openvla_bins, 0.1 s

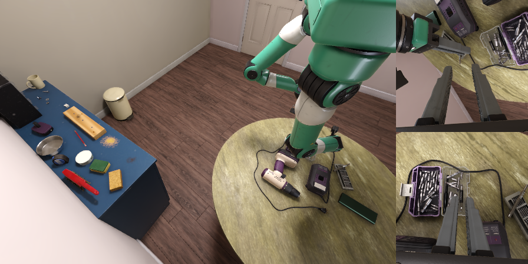R 681 76 1020, 38 10 92, 80 46 -39, 11. L 615 -28 971, 50 80 35, -35 -18 92, 30. Base. Camera 1017, -2 -62 -78

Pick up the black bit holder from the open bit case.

128 133 134 128 128 128 34 128 133 134 128 128 128 97 128 128 128
